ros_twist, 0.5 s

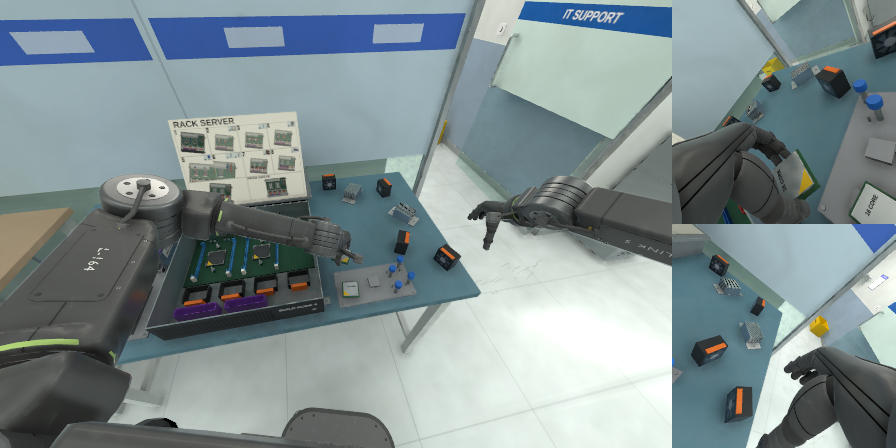R 542 -324 219, 0 0 -100, 100 0 0, 81, tips 13 -10 103, 18 89 104, 3 90 105, -11 90 102, -24 88 86. L 521 20 110, 1 0 -100, -97 24 -1, 47, tips 13 -10 105, 20 -69 105, 5 -69 105, -8 -35 50, -18 -34 45. Base. Camera 135 5 638, 69 6 -72, 8 -100 0

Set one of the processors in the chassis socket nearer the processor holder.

right_twist: {linear: {x: 0.000, y: 0.001, z: 0.000}, angular: {x: 0.00, y: 0.00, z: 0.00}}
right_gripper: {position: 0.081}
right_thumb: {thumb_x: 0.000, thumb_y: 0.000, thumb_z: 0.000}
right_index: {index_x: 0.000, index_y: 0.000, index_z: 0.000}
right_middle: {middle_x: 0.000, middle_y: 0.000, middle_z: 0.000}
right_ring: {ring_x: 0.000, ring_y: 0.000, ring_z: 0.000}
right_little: {little_x: 0.000, little_y: 0.000, little_z: 0.000}
left_twist: {linear: {x: 0.040, y: 0.189, z: -0.001}, angular: {x: 0.00, y: 0.01, z: -0.71}}
left_gripper: {position: 0.032}
left_thumb: {thumb_x: 0.000, thumb_y: 0.000, thumb_z: 0.000}
left_index: {index_x: 0.000, index_y: 0.000, index_z: 0.000}
left_middle: {middle_x: 0.000, middle_y: 0.000, middle_z: 0.000}
left_ring: {ring_x: 0.000, ring_y: 0.000, ring_z: 0.000}
left_little: {little_x: 0.000, little_y: 0.000, little_z: 0.000}
cmd_vel: {linear: {x: 0.000, y: 0.000}, angular: {z: 0.000}}
